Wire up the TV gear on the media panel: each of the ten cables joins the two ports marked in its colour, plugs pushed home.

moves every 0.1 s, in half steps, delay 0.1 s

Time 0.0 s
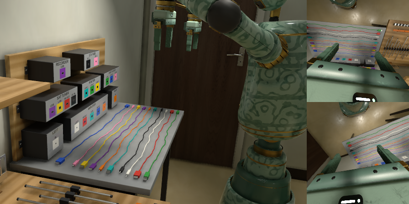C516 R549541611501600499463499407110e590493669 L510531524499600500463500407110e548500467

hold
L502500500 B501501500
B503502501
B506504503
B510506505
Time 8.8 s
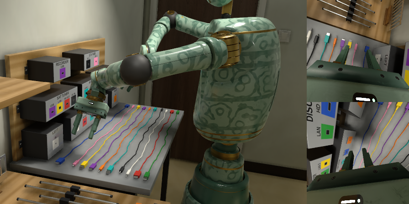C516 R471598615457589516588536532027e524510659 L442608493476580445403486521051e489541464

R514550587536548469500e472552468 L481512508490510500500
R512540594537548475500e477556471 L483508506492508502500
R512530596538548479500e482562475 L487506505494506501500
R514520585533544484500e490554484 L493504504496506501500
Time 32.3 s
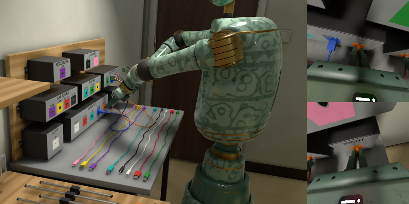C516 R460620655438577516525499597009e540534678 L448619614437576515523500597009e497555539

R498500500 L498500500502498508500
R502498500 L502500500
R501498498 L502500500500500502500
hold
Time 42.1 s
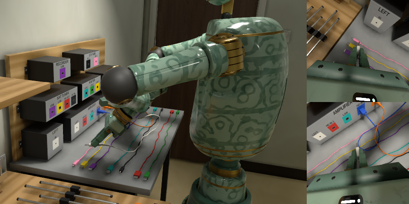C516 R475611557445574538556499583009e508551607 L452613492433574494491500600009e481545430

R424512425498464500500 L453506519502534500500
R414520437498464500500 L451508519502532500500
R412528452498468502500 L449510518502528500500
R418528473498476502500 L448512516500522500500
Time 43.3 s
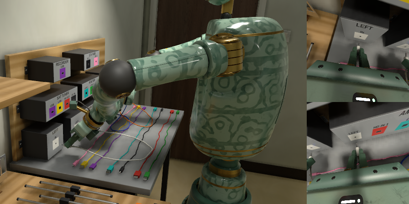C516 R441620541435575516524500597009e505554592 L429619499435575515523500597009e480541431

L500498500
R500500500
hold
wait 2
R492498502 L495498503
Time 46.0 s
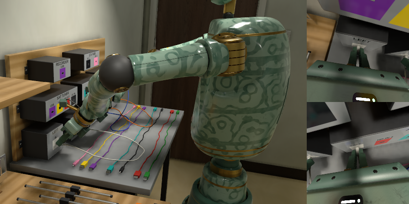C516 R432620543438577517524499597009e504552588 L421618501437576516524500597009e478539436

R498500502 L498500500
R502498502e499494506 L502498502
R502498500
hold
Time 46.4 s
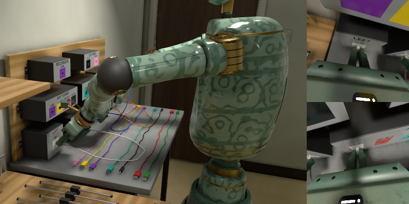C516 R432620543436575516524500597009e504552589 L421619501435574515523500597009e478540435

hold
R502498500500498502510 L502498500500500502510
hold
R502498502500500500500
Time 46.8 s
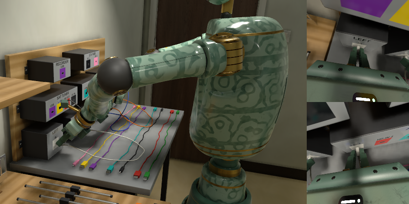C516 R432620543435575516523499597019e504552589 L421619501434574515523500597011e478540435

hold
R510490498 L510490498
R527470494 L527470494
R551452499500504500500 L547454490500496500500
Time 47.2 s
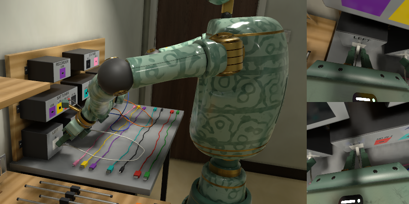C516 R433620543436575516523499597019e504552590 L422618501434574516523500597019e478540434

R574446512500512500500 L566446483500488500500
R585458532500522500503 L570458482500476500500e505484485
R588478556500530500500e508492543 L562480484500466500500
R588496573500536500500e510498543 L554500486500462498503
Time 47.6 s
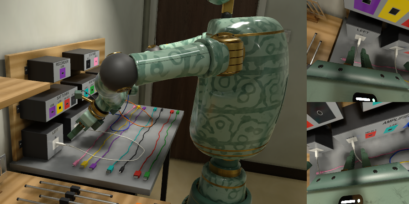C516 R447610545437575521531500595022e504548598 L434608497433574510514499599019e480536428

R589502579502540500500 L552506486498460498500
R591502578502542500500 L552506484498460500500
R591504578500542500500 L554506484498460500500
R591504578500540500503 L552506486500460500500
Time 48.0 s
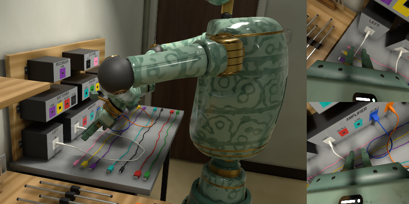C516 R466609560445574537556500583022e507548608 L446609494433574491486499599022e478539433

R591504578502540498500 L554506486500460500500
R589504579502542498500 L554506486498460500500
R588504581502542500500 L556506486498460498500e486498548
R584504584502542500500 L554504486498460498503
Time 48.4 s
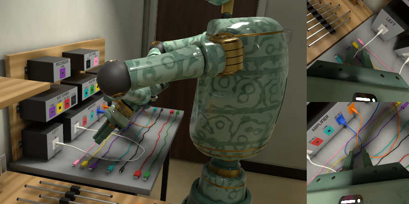C516 R486610576458575551577500564025e509544615 L457610491439574472458499591022e477543440

R583506586500542500500 L554504486498460500500
R580508591500542498500 L556506486500460500500
R574508594502542498500 L557506487500460500500
R570508595502542500500e550492569 L559506487498460498500
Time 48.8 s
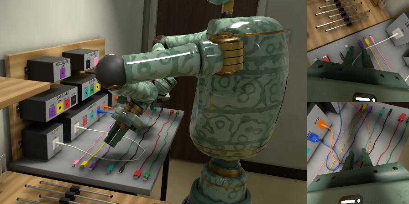C516 R503611594474575561592500538025e514538624 L468611488449574456434499575025e474540450

R569508597500540500500e565496574 L559504487498460498500
R569508597500540498500e578496577 L559504487500460500500
R566508596502540500500e585496571 L559504489500460500500
R563508592502540500500e595498567 L557506489500460498503
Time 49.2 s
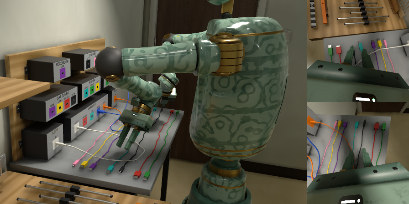C516 R518613614493575566600500510025e528537640 L481613485463574444416499554025e472537460

R563508591500538500500e610504562 L555504490500462498500
R554506578500532500500e607508550 L549504491498466500500
R540504559500524500500 L538502494498474500500
R527502537502516500500 L523502495500484498500
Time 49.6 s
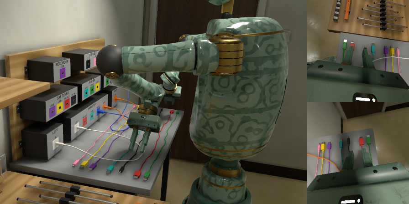C516 R531615633511575565598500483025e550537653 L492614483480574436404499529028e472536465

hold
hold
R500500500500500500500
hold
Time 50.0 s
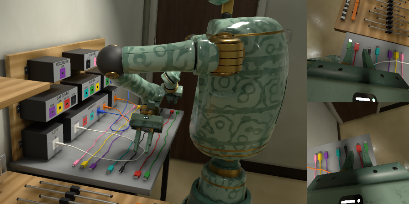C516 R535615637516574565597500476025e556537655 L495614482485574434403500522028e472536465

hold
hold
R502514508 L500516490
R504530518 L498532482500500500497
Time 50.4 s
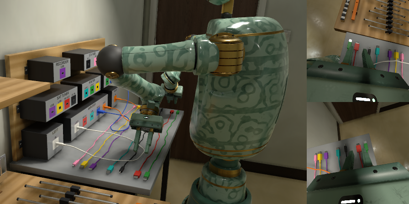C516 R535615638516574565597500475025e556537655 L495614482485574435403500522028e472536465

R506544525 L496546474
R506550527 L496552472500502500500
R507548523e518526500 L497548476e512546471
R505540515e514524499 L497540484
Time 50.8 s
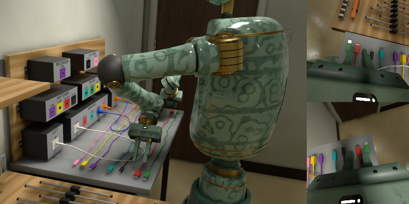C516 R536624643517574565597500475025e558541655 L494623477485574434403501523025e474544460

R504530509 L500530490
R501524506 L501524494
L499514496
R500504500 L500504498
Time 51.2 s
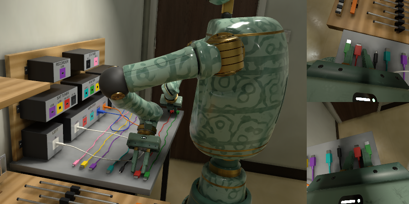C516 R536631645516574565597500475025e559545654 L493631475485574434403501523025e475550457

R500504500498500500475 L500504498502500500475
hold
hold
hold
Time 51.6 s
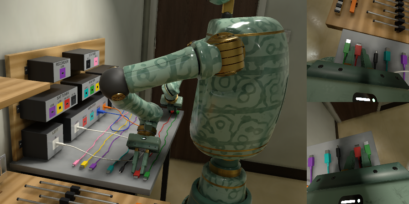C516 R537631645517574565597500476019e560545654 L493631475484574435403500523019e476550457

hold
hold
R495478497500496502500 L503478503500502498500
R491454488500492502500 L500454508500506498500
R481440467500484500500 L487436517500516500500
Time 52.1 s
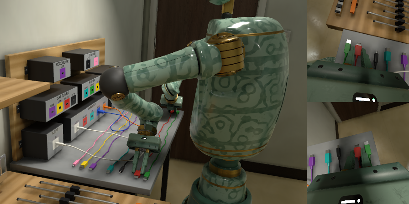C516 R536630645516574565597500477019e560544655 L493629475484574435403500524019e475549457

R467442444500474500500 L477432526500526500500
R453458424500468500500 L466444530500532500500
R444478414502464500500 L457462530500534500500e495476507
R439488409502462500500 L454470531500536500500e498486498
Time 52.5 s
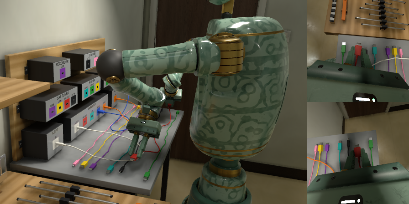C516 R530619634504575566600500494019e555542654 L489616480473574439408500540019e472538461

R440488407500462500500 L454470531500538502500e499488496
R440486407498462500500 L456470532500538502500
R442488406500462500500 L456472534500536500500
R440490407500462500500 L454470535500536500500
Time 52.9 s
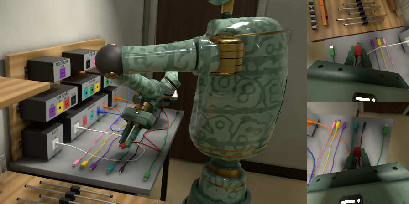C516 R516616615486574565598500521019e535546643 L479610487457574448423500564019e472535460

R440490407500462500500 L454472533502538500500
R442488406498462500500 L456472534502538500500
R444488404498462500500 L458472534500536502500e505516468
R444488404500462500500 L459470536500536502500
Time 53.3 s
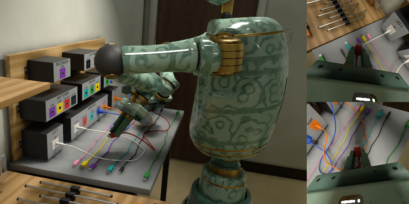C516 R503614595468574559588500548019e520547629 L469603495446575462443500582019e472535455

R442488404500462500500 L459470536500538500500
R441490409498462502500e482528455 L458472534502538500500
R440492413498462502500e492532463 L459472536502538502500
R434496424500462500500 L461470535500538502500
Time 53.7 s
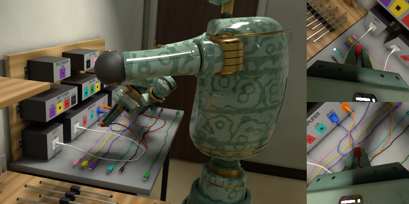C516 R490612575453574548571499570019e512550617 L460597502437575478467500594019e474539448

R425502437500462500500 L461470535500538500500
R416510453498462500500 L461472535502536500500
R407516467498462502500 L459470538502536500500
R401520477498462502500 L459470538502538502500
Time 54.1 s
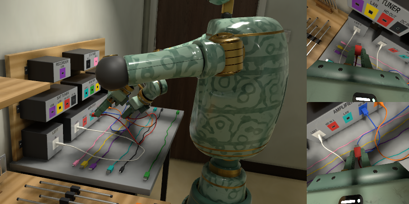C516 R473613561443575534549499587019e511554612 L452591510433574495494501600019e476540442

R400522485498466500500 L457474536502536502500
R409522496500474500500 L450486532502528500500
R423520505500482500500 L444498527500520500500
R444516508 L451504521500512500500
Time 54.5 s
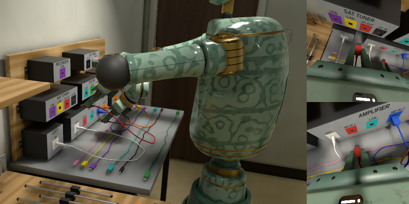C516 R453617558436575519528499596019e510552611 L442586517434574512518500598019e476538439

R461512509498496502500 L466508514
R475508508 L479506507502502500500
R485504507 L486504503
R493502504 L494502501
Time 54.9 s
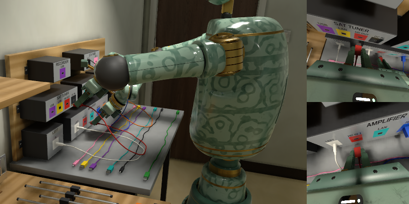C516 R443620559435574516523500597019e509552609 L433587520435574516524500597019e476539440

hold
hold
hold
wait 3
R493496504502500498500 L493500504500498500500
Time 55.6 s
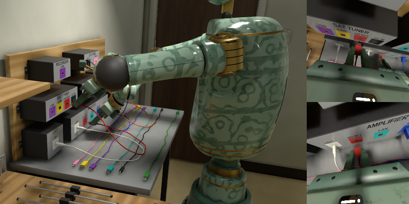C516 R442621559435574516523500597019e509552609 L432587521435574516524500597019e476539440

R483496506 L483500506500498502500
R479496507 L479500507500498502500
R482498504500502500500 L480498504
R482498504 L482498504
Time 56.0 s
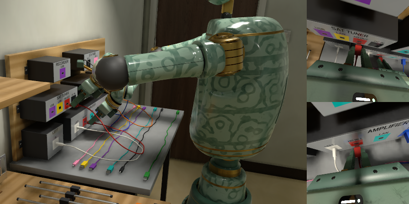C516 R439620560436575516523499597019e508551608 L429588522434574515523500597019e476539442

R482498504 L482498504
hold
R489498505 L488500503
hold
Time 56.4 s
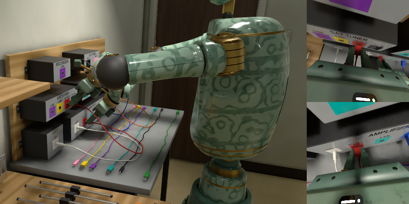C516 R437620561437576516524499597019e508551607 L428587522435575515522500597019e475539443

hold
R483498506 L484500503
R479498505 L479500505
R477498505502500508500 L475500506501500506500
R479498505502498510500 L479500505502500510500
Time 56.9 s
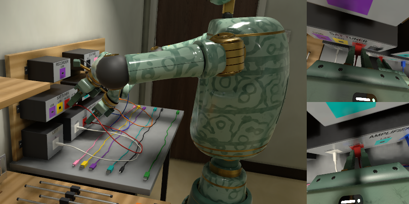C516 R436620561437576516524499597019e508551606 L427587522435575515522500597019e475539444

R477498507501496504500 L477498505501496504500
R477498507499496496500 L475498508502494498500
R477496505500502498500 L475498506502500498500
R479498505501508504500e493494485 L477498505502508502500
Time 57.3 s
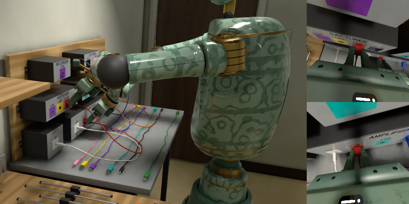C516 R436620561438577515523499597019e508551606 L427587522436575513521500598019e475539445

R484498503501504506500 L484498503504504507500
R494498501502498508500 L492498502502498510500
R498498500 L498498502
R502498502 L502498502
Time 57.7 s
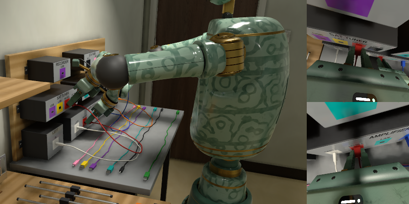C516 R436620561437576517524499597019e507550606 L426587522436575515523500597019e475539443

R502498500 L502498500
hold
L502498500
hold
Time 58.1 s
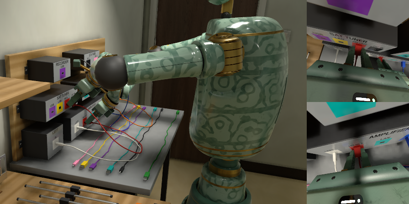C516 R436620561436575517524499597019e507550607 L426587522434574515523500597019e475539443

hold
hold
L506498499
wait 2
R504498499500500500510 L506498499500500500510
hold
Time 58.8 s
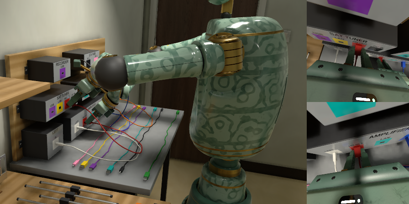C516 R436620561436575517524499597019e507550606 L426587522434573515523500597019e475540443

hold
L502498500
R510488500 L510490498
R528468496 L525470494
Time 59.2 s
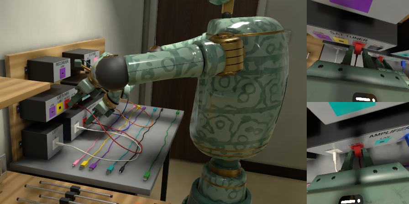C516 R437620561436575517524499597029e507550606 L427587522434574515523500597029e475540443

R547450500500504500500 L546454486500494500500
R565438514500512500500 L564450476500486500500
R570444540500522500500 L565466469500476498500
R567460569500532500500 L553494464500468498500
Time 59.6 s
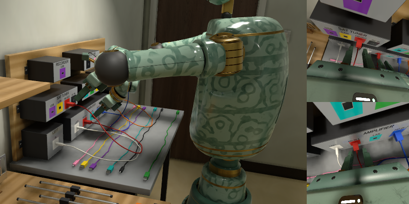C516 R446611561437575519527499596029e509546612 L436579519433573513518500598029e476535440

R562474585500538500500 L543514462498462500500
R559480589500540500500e523482548 L541518462498460500500
R559480591502540500500 L541518462498460498497
R561478591502540500500 L542520460500460498500
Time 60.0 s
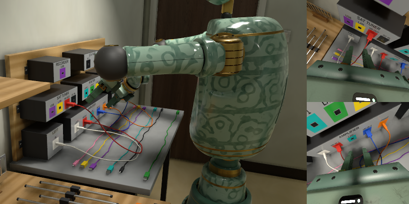C516 R460604577443575534551500586029e514543623 L446580511432574496493499600029e475533442

R561478591502540500497 L542520460500460500500
R561480589502540500500 L543518462498460500500
R561480591500542500500 L543520462498460498500
R561480591500542500500 L543520462498460498500
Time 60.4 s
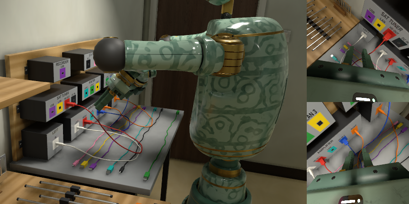C516 R473600596455575549573499569026e521538633 L455584503436574477465499594026e473528447

R563480589502540500500 L541522464500460500500
R565480588502540500500 L540526467500460500500
R562482587502540500500 L534530470500460498500
R562486585502542500500 L529534475498460498500
